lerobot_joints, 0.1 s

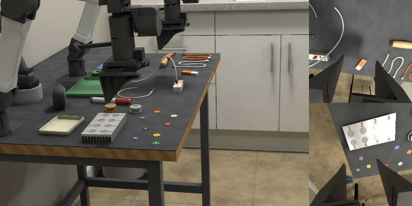R joints 0 22 78 79 88 0, 392 -294 122, 2 3 -100, -1 100 3, 73. L joints 1 24 76 80 90 0, 396 295 119, 1 0 -100, 1 100 0, 75. Camera 793 -1476 501, -23 92 -32, 97 22 -5
{"right_j1.pos": 0.3, "right_j2.pos": 21.8, "right_j3.pos": 78.2, "right_j4.pos": 78.6, "right_j5.pos": 88.3, "right_j6.pos": -0.3, "right_grip.pos": 98, "left_j1.pos": 0.8, "left_j2.pos": 23.9, "left_j3.pos": 76.1, "left_j4.pos": 79.6, "left_j5.pos": 90.0, "left_j6.pos": 0.3, "left_grip.pos": 100}

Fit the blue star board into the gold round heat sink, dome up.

{"right_j1.pos": 0.7, "right_j2.pos": 21.8, "right_j3.pos": 78.1, "right_j4.pos": 78.7, "right_j5.pos": 88.3, "right_j6.pos": -0.1, "right_grip.pos": 47, "left_j1.pos": 0.8, "left_j2.pos": 23.9, "left_j3.pos": 76.1, "left_j4.pos": 79.6, "left_j5.pos": 90.0, "left_j6.pos": 0.3, "left_grip.pos": 100}
